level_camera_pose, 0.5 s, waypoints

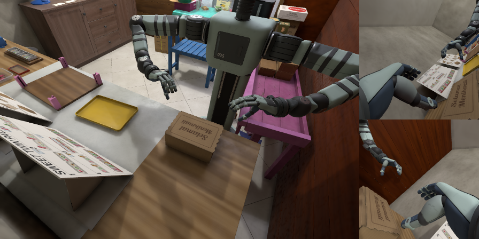R -23 404 521, 43 57 -70, 31 -82 -49, 72, tips 12 -3 104, 18 81 105, 3 81 105, -11 82 102. L 203 389 408, -81 58 -8, 58 81 6, 73, tips 13 3 104, 18 -82 106, 3 -82 105, -11 -82 102. Base. Camera 1380, 2 73 69, 100 -3 0
R494601380543557430531418451072t500500500i500500500m500500500r500500500 L551597352419558492558581506073t500500500i500500500m500500500r500500500 B500500500

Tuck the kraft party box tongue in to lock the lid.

done
